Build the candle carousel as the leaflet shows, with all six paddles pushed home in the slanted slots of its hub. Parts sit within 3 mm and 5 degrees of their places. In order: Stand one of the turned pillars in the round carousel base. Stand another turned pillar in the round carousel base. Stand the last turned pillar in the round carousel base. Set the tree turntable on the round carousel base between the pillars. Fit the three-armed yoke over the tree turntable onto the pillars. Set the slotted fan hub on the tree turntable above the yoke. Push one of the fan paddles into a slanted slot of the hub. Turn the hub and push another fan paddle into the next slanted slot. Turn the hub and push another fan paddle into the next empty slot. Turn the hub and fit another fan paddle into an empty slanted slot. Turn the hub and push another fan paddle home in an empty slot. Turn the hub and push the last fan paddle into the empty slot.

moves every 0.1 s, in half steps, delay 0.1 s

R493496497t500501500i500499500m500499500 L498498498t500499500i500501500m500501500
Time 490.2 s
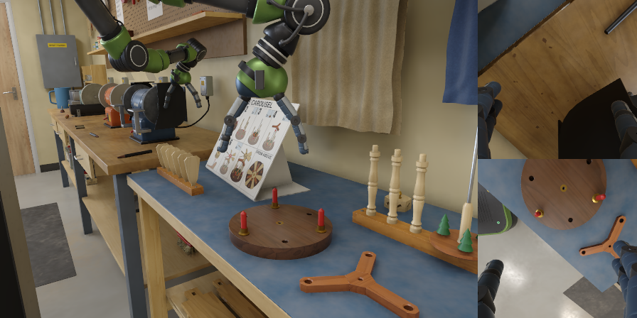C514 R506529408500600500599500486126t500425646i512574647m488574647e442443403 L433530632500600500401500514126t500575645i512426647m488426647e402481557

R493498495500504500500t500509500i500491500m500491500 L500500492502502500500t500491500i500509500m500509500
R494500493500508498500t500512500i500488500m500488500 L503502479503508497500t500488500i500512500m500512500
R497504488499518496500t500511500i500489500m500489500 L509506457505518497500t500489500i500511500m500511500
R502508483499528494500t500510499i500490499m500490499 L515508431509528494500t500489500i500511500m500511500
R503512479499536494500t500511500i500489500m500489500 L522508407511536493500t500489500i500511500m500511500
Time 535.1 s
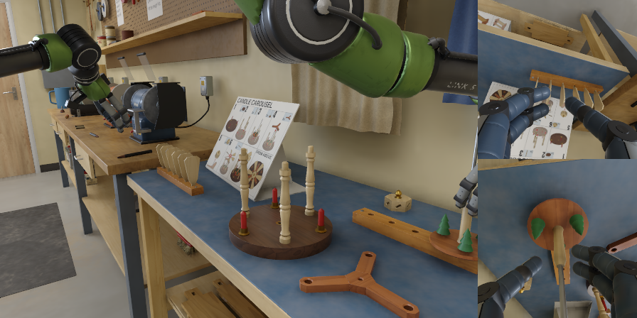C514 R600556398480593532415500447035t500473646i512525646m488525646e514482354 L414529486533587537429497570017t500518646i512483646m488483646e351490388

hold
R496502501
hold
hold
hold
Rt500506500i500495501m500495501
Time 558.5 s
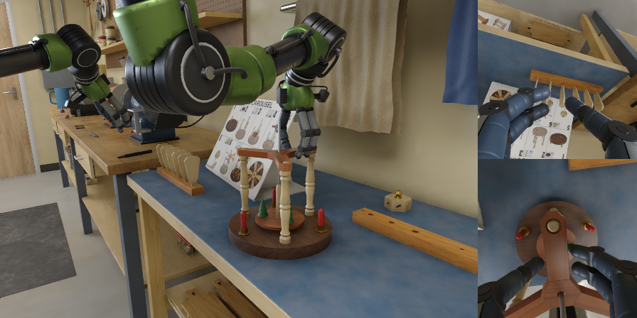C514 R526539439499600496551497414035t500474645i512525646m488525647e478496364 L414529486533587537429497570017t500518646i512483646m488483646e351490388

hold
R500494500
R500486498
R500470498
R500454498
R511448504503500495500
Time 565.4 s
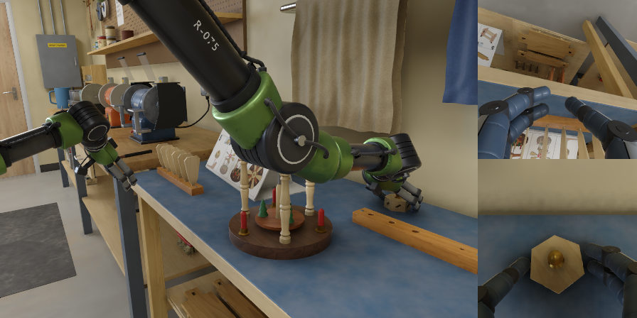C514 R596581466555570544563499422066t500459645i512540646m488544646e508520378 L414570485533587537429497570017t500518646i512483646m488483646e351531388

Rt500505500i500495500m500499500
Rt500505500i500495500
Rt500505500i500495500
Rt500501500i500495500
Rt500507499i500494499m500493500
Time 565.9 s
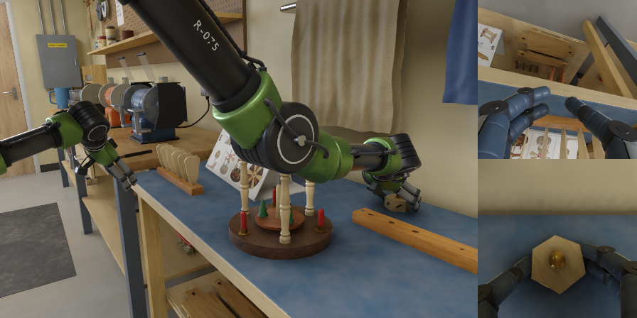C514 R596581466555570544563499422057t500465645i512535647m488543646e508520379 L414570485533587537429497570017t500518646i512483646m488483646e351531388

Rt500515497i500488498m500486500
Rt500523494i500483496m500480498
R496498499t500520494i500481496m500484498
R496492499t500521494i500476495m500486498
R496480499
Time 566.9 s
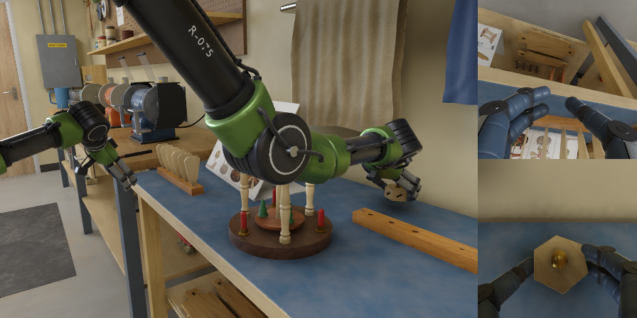C514 R594572464555571545563500422050t500469645i512536647m488536646e505523376 L414570486533587537429497570017t500518646i512483646m488483646e351531388

R431452434502504500500
R423452425502506500500
R418452420500506498500
R416452419500506498500
R416452421500506498500
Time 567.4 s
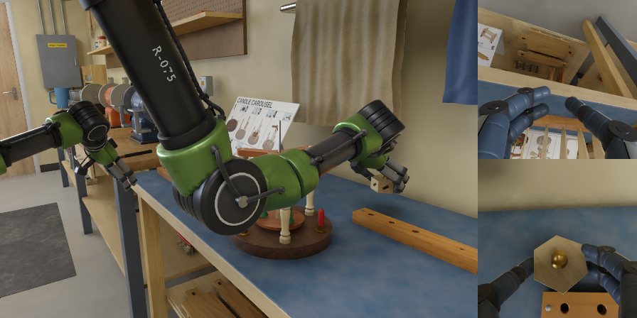C514 R578561448557570543560500420050t500469645i512536647m488536646e488535363 L414570485533587537429497570017t500518646i512483646m488483646e351531388

R417452423502506500500
R417452423502506498500
R415450423502506498500
R413448426503508495500
R411448432505508493500
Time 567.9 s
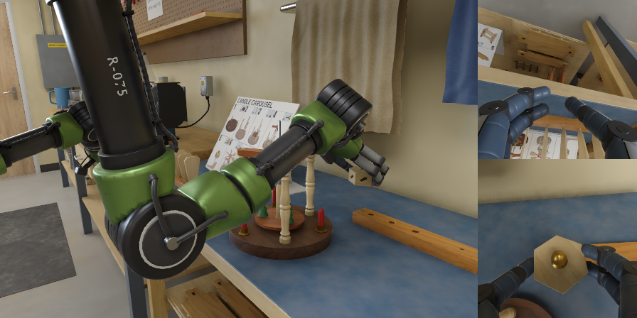C514 R559550430560569541556500417050t500469645i512536647m488536646e469541350 L414570485533587537429497570017t500518646i512483646m488483646e351531388

R410446437508506490500
R413446442511506485500
R427452451511506485500
R447464465509504488500
R468478479506502490500
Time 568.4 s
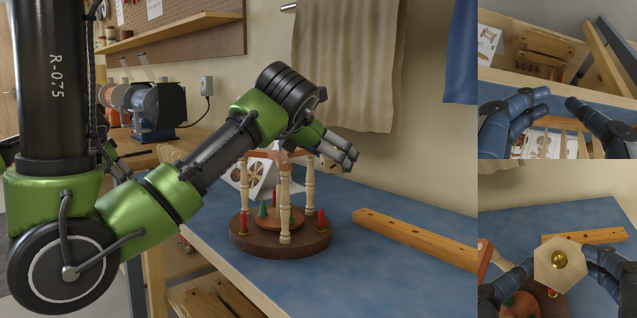C514 R540538417569560542551501414050t500469645i512536647m488536646e448541336 L414570485533587537429497570017t500518646i512483646m488483646e351531388

R488490491 L500500500
hold
hold
hold
hold
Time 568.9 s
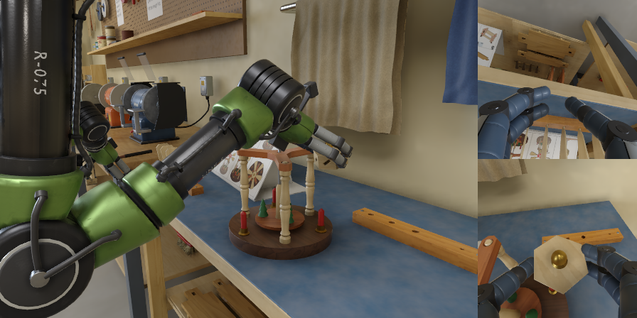C514 R538536415571557542551501414050t500469645i512536647m488536646e443540332 L414570485533587537429497570017t500518646i512483646m488483646e351531388

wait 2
R498494500 L500494500
R498484500e500484500 L500484500e500484500
R498470498e500470500 L500470500e500470500
R500458498e500456500 L498458498e500456500
R500448498e502454502 L498448498e500454500
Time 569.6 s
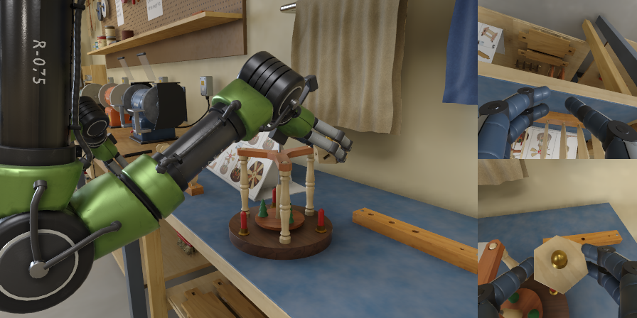C514 R538533415571557542551501414050t500469645i512536647m488536646e443538332 L414567486533587537429497570017t500518646i512483646m488483646e351529388

R500440498e505452503 L498442498e500452500
R500440500e505452503 L500442500e500452502
R500446500e502452502 L500446500e500452502
R500450500e500452500 L500450500e500452500
R498454498e498452500 L500454498e500452500
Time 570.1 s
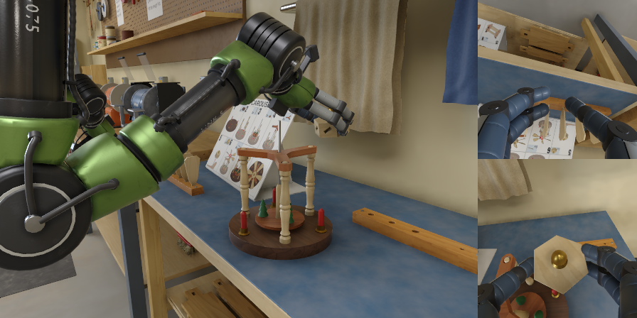C514 R538521415571557542551501414050t500469645i512536647m488536646e444527333 L414555486533587537429497570017t500518646i512483646m488483646e352518388

R498452498e500452500 L500452498e500452500
R498452498e500452500 L500454498e500452500
R500450500e500452500 L500450500e500452500
R500450500e500452502 L500450500e500452500
R500452500e500452500 L500452500e500452500
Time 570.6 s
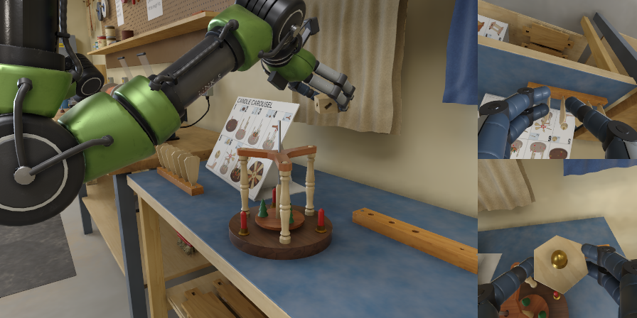C514 R538509415571557542551501414050t500469645i512536647m488536646e443516333 L414543485533587537429497570017t500518646i512483646m488483646e352507388

R500454498e500452500 L498454500e500452500
R500454498e500452500 L498454498e500452500
R498452498e500452500 L498452498e500452500
R498452498e500452500 L500452498e500452500
R498450500e500452500 L500450500e500452500
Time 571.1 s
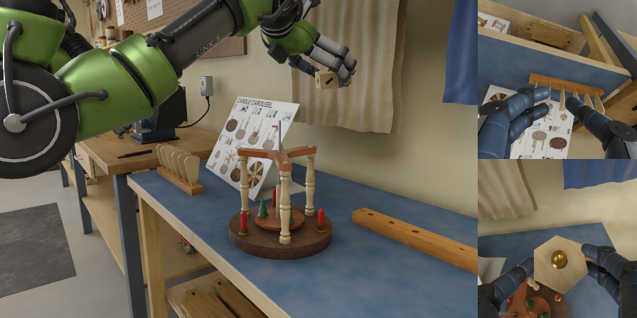C514 R538498415570557542551501414050t500469645i512536647m488536646e443505333 L414532486533587537429497570017t500518646i512483646m488483646e352496388

R500452500e500452500 L500452500e500452500
R500454500e500452500 L500454500e500452500
R500460498e498452498 L500460498e500452498
R500468498e495456497 L500470498e498456498
R498480498e495472497 L498482498e500472498
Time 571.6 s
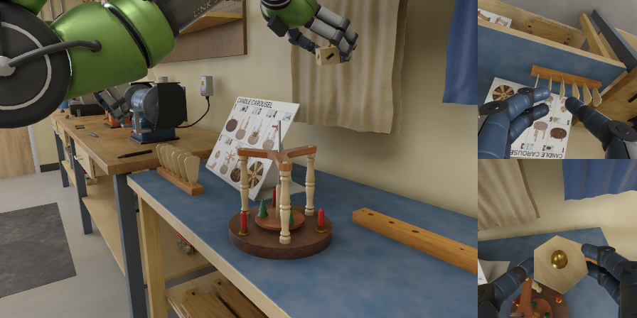C514 R538488415570557542551501414050t500469645i512536647m488536646e443494332 L414522486533587537429497570017t500518646i512483646m488483646e352485388

R498492498
hold
hold
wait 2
R494504501497498505500
R489512507494496510500
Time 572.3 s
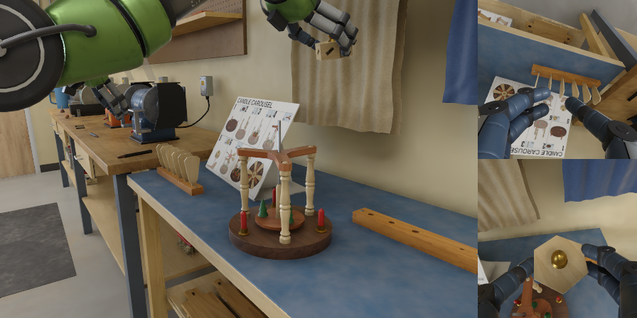C514 R538486415571557542551501414050t500469645i512536647m488536646e443490332 L414520486533587537429497570017t500518646i512483646m488483646e351482388

R473528518489492517500
R458544532486486520500t500520496i500476494
R441558546488480517500
R429566555491476512500
R425570558495474507500
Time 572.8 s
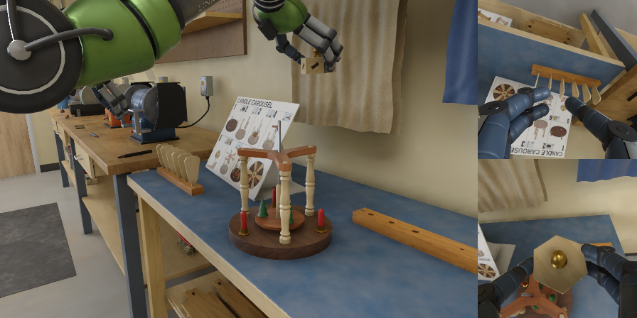C514 R530494421560568543558500418050t500468645i512535647m488536646e446491333 L414520486533587537429497570017t500518646i512483646m488483646e351482388

R429568555497474503500
R446564541498480502500
R465558526500486500500
R484544512
R493530504
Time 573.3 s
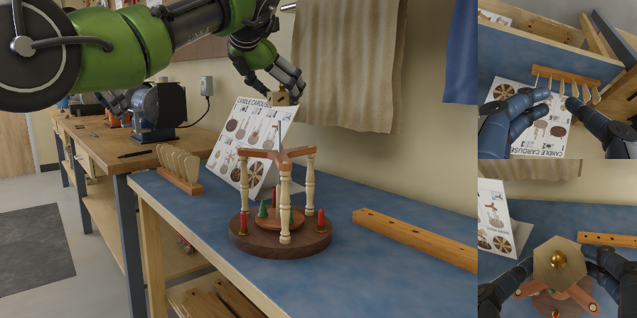C514 R517508432551571549570500429050t500468646i512535647m488536646e446490328 L413520486533587537429497570017t500518646i512483646m488483646e351482388

R498516498
hold
hold
hold
hold
R498502500
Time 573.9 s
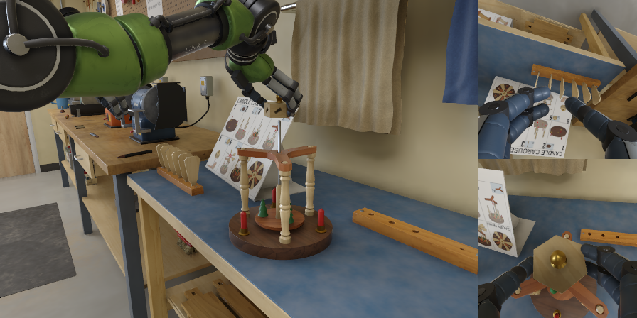C514 R516514433550570551571500430050t500468646i512535647m488536646e445490328 L413520486533587537429497570017t500518646i512483646m488483646e351482388

R496508501502500500500
R496512501
R498512500
R498510500
R498512500
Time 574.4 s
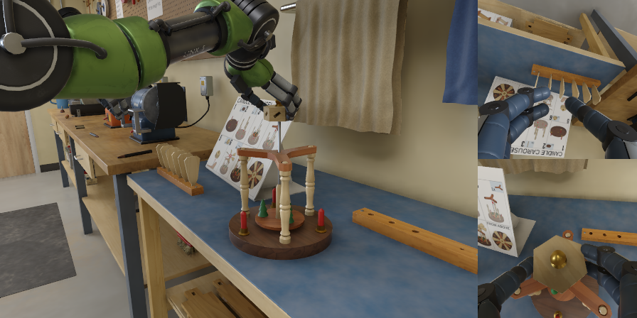C514 R515516433550570551571500430050t500468646i512535647m488536646e445490327 L414520486533587537429497570017t500518646i512483646m488483646e351482388

R500512500
R500512500
R500512498
R500512498
R500512498
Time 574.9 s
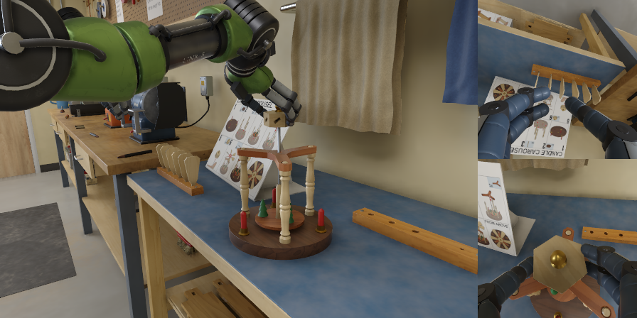C514 R515519433550570551571500430050t500468646i512535647m488536646e445490327 L414520486533587537429497570017t500518646i512483646m488483646e351482388

R500512498
R500512498
R500512498
hold
hold
